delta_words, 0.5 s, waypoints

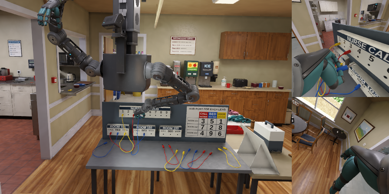R -505 -143 1207, 0 100 0, -26 0 -97, 96, tips 15 -12 123, 21 106 124, 4 106 125, -13 107 122. L -36 552 1813, 14 87 48, 96 0 -28, 2, tips 18 -36 106, 19 -60 108, 6 -45 62, -10 -43 55. Base. Camera 812, 0 19 98, 100 -3 0

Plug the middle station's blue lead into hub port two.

R right 0 L left 104 up 16 away 15 ccw 16 close 2t501489495i501512493m500500501r500500501
